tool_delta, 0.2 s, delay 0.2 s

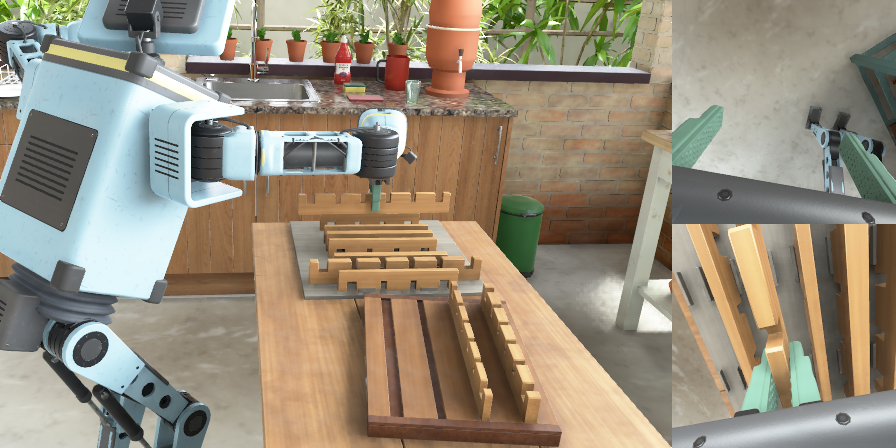R 126 606 1671, 0 100 0, 15 0 -99, 12. L -539 465 1981, 0 100 0, 77 0 -63, 110. Base. Camera 706, 2 37 93, 100 -5 0

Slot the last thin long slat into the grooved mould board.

R499596483500500473488 L500500500 B500500500
